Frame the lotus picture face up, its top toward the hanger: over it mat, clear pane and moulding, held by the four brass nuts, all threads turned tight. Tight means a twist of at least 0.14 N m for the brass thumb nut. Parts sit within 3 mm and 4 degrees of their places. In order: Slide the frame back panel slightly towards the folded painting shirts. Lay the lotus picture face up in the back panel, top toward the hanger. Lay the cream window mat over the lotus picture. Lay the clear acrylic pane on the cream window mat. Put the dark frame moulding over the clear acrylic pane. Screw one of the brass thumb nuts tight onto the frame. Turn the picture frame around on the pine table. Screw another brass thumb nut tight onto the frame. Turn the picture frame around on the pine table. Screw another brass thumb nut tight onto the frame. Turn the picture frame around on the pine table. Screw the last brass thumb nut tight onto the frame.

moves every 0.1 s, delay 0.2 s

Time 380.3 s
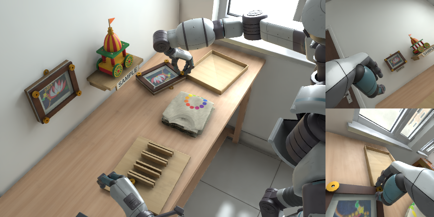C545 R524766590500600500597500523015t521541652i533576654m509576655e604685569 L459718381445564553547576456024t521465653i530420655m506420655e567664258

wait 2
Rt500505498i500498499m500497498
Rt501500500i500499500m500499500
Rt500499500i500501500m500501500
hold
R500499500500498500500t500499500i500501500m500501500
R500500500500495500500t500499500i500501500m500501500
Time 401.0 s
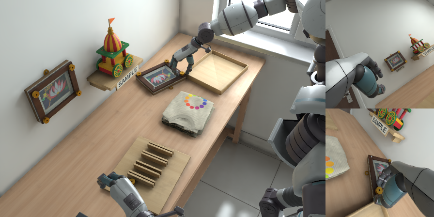C545 R524766590501600500401501489035t522530653i533586655m509586655e649659584 L459718381445564553547576456024t521465653i530420655m506420655e568664258

R499499500500474501500e492530495
R499500500500466500500e482536493
R499501501500459500500
R500502501500453499500
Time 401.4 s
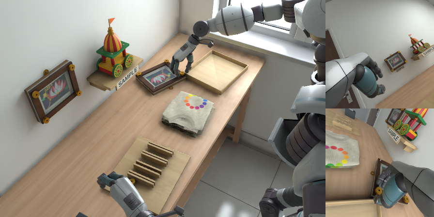C545 R524766590500600501410500456035t522530653i533586655m509586655e648672582 L459718381445564553547577456024t521465653i530420655m506420655e567664258

R499500501500449499500
R498500500500454499500
R498499501500463498500
R500501501501478498500
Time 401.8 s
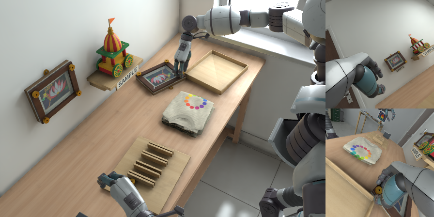C545 R524766590499600500457499410035t522530653i533586655m509586655e631682579 L459718381445564553547576456024t521465653i530420655m506420655e568664258

R500504501502491498500
hold
R500502500
Rm500501500
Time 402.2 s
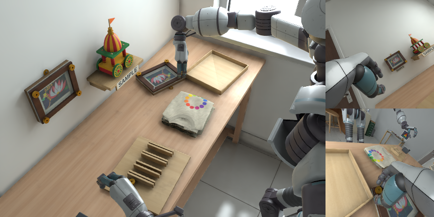C545 R524767590499600499491499400035t522530653i533586655m509586654e619683575 L459718381445564553547576456024t521465653i530420655m506420655e567664258

hold
Ri500499500m500500501
R500501501t500504500i500496500m500496501
R500500501t500507500i500492500m500493500
R500500502500501500500t500510500i500490500m500489500
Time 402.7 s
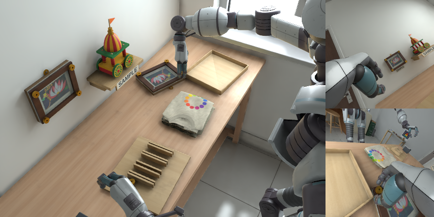C545 R524767590500600500491500400035t522530653i533586655m509586654e618683575 L459718381445564553547577456024t521465653i530420655m506420655e567664258

Rt500505499i500497499m500497499
R500500501500501500500t501513497i499494498m500495498
R500500500500502500500t502519494i499491497m499493496
R500500500500508500500e509496503
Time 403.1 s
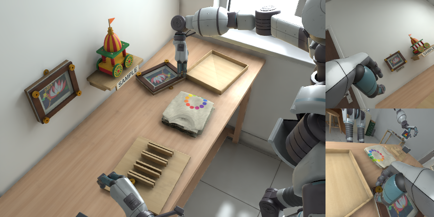C545 R524767590500600500490500400020t522538653i534578655m509577654e619683575 L459718381445564553547576456024t521465653i530420655m506420655e568664258

R500499499500516500500i499490497m499492497
R501500500501530500500t501515496m500493498
R501500500500544500500t501513497i498492498m500495499e554496509
R502500500500551501500t503515496i498491498m500493498
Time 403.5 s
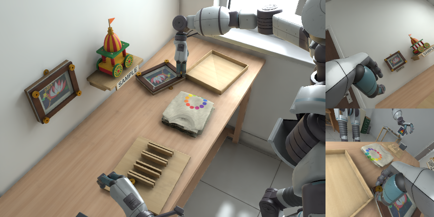C545 R524767590500600500473500404016t521540652i534577654m508576653e626682577 L459718381445564553547577456024t521465653i530420655m506420655e568664258

R502500500500552501500t505517495m500492497e554482509
R501500499500545501500i498491497e540471508
R500501499500535502500e524468507
R500501499500529501500e513468506
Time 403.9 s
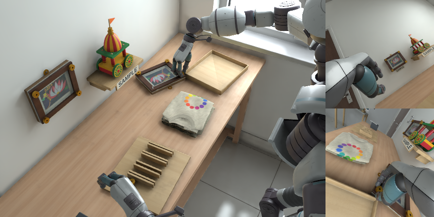C545 R524767590502600500422501438015t520540653i534576654m508576654e643678581 L459718381445564553547577456024t521465653i530420655m506420655e567664258

R501501500501527501500e506467505
R501501501501525500500e502468503
R501501501500522500500
R501501500500520500500
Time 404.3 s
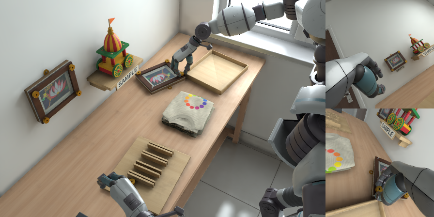C545 R524767590500600500401500484015t521540653i534576654m509576653e649662583 L459718381445564553547577456024t521465653i530420655m506420655e567664258

R501501500501520500500e500489501
R500501500501520500500
R500501500500520500500
R500501500500524500500
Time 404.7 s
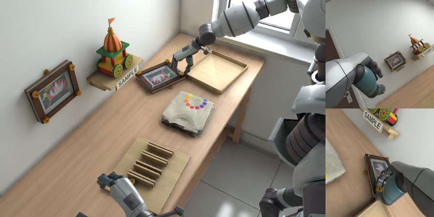C545 R524767590500600500401500510015t521540653i534576654m509576653e649657584 L459718381445564553547577456024t521465653i530420655m506420655e567664258

R500501501501528500500
R499501501501530500500e495512499
R499500500501534500500
R498500500501542499500e477511499
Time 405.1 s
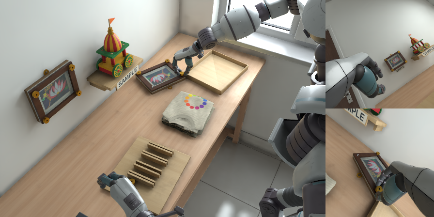C545 R524767590500600499410500543015t521540653i534577654m509575653e651661584 L459718381445564553547577456024t521465653i530420655m506420655e567664258

R498500500501550499500
R498500500501554499500e457513496
R499500500501555499500
R499500500500555498500e447515490
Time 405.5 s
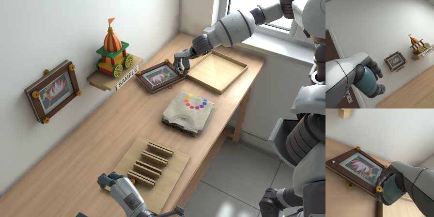C545 R524767590499600499449500586015t521540653i534577654m509575653e643666583 L459718381445564553547576456024t521465653i530420655m506420655e568664258

R499500499500555498500
R499500499500555498500e449517485
R499500499500555498500
R499500500500556498500e456519482
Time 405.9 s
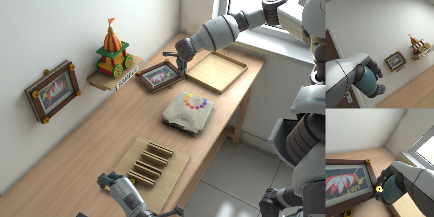C545 R523767590498600500526501597015t521540653i534577654m509575653e624672579 L459718381444564553547576456024t521465653i530420655m506420655e568664258

R499500499500553498500
R500500499499544498500
R500500499499531498500
R500499499499516499500
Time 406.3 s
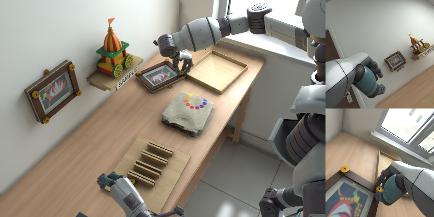C545 R523767590498600501587501549015t521540653i534577654m509575653e607680572 L459718381445564553547576456024t521465653i530420655m506420655e567664258

R500499499500505499500
Rt504514496i498492498m500495498
Rt503511496i498493498m500496498
hold
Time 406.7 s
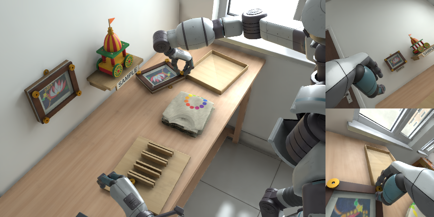C545 R523767590500600500598500522016t522540653i534577654m509575653e603684569 L459718381445564553547576456024t521465653i530420655m506420655e567664258

hold
hold
hold
R500498500t501508498i499495498m500498499
Rt500502500i500499500m500499500
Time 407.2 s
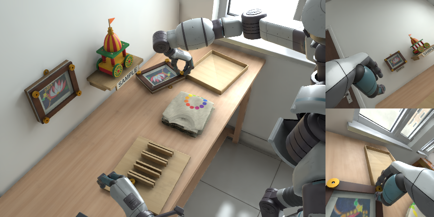C545 R523767590500600500597500523016t523540652i533578654m509575653e603684569 L459718381445564553547576456024t521465653i530420655m506420655e567664258

Rt500499500i500501500m500501500
hold
R500498500500498500500t500499500i500501500m500501500e501495502
R500499500500495500500i500501500m500501500
R500499500500490500500t500496500i500504500m500504500
R500500499500482500500t500493500i500506500m500509500
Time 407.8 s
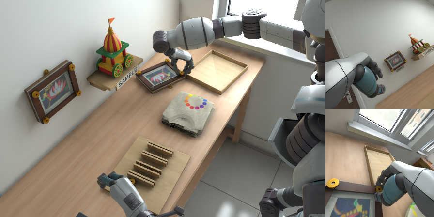C545 R523767590500600500597500523020t522538653i534579655m509577654e603683569 L459718381445564553547576456024t521465653i530420655m506420655e567664258

R500500499500467500500
R501500499500453500500t499496501e528483515
R502500500500447500500m500502501
R502500500499446500500t499499500e542478517
